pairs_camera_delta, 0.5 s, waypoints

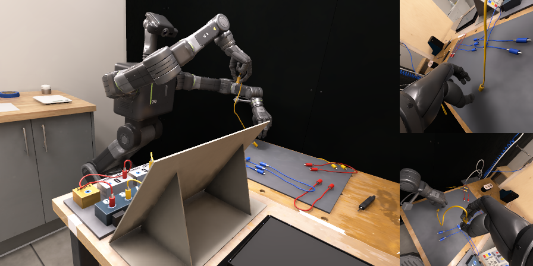R 162 -226 1004, -5 88 47, 98 14 -15, 6, tips 16 35 123, 24 55 125, 6 58 125, -10 43 56, -22 42 51. L 295 7 1193, 5 98 22, -17 -20 96, 34, tips 15 -22 124, 24 -72 125, 6 -71 125, -10 -40 66, -21 -39 59. Base. Camera 1292, 8 -95 -32

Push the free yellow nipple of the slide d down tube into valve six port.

R: position x=+0 y=+0 z=-1 rotation rx=+0.0 ry=+0.2 rz=+0.0 grip=-6 thumb thumb_x=+0 thumb_y=+6 thumb_z=-2 index index_x=-1 index_y=-3 index_z=-1 middle middle_x=+0 middle_y=-5 middle_z=-2 ring ring_x=+0 ring_y=+0 ring_z=+0 little little_x=+1 little_y=+0 little_z=+0 | L: position x=-7 y=+13 z=+6 rotation rx=-2.8 ry=+1.1 rz=+1.6 thumb thumb_x=+0 thumb_y=+0 thumb_z=+0 index index_x=+0 index_y=+0 index_z=+0 ring ring_x=+0 ring_y=+0 ring_z=+0 little little_x=+0 little_y=+0 little_z=+0 | base forward=+0 left=+0 turn_left=+0.0
